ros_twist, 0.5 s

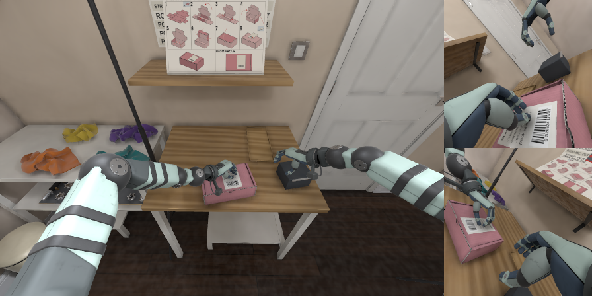R 581 -235 961, 10 29 -95, 81 54 25, 49, tips 13 9 105, 18 70 106, 4 70 105, -10 71 102. L 612 -49 873, 21 -46 -86, -69 56 -46, 8, tips 13 -27 105, 18 -48 105, 3 -48 105, -11 -49 103. Base. Head 0 42. Camera 138 -2 1458, 74 0 -67, 0 -100 0

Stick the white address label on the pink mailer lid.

right_twist: {linear: {x: 0.001, y: 0.000, z: -0.001}, angular: {x: 0.00, y: 0.00, z: 0.00}}
right_gripper: {position: 0.050}
right_thumb: {thumb_x: 0.000, thumb_y: 0.000, thumb_z: 0.000}
right_index: {index_x: 0.000, index_y: 0.000, index_z: 0.000}
right_middle: {middle_x: 0.000, middle_y: 0.000, middle_z: 0.000}
right_ring: {ring_x: 0.000, ring_y: 0.000, ring_z: 0.000}
left_twist: {linear: {x: -0.002, y: -0.001, z: 0.013}, angular: {x: 0.00, y: 0.00, z: 0.00}}
left_gripper: {position: 0.004}
left_thumb: {thumb_x: 0.000, thumb_y: 0.001, thumb_z: 0.001}
left_index: {index_x: 0.000, index_y: 0.000, index_z: 0.000}
left_middle: {middle_x: 0.000, middle_y: 0.000, middle_z: 0.000}
left_ring: {ring_x: 0.000, ring_y: 0.000, ring_z: 0.000}
cmd_vel: {linear: {x: 0.000, y: 0.000}, angular: {z: 0.000}}
head: {pan: 0.00, tilt: 0.00}
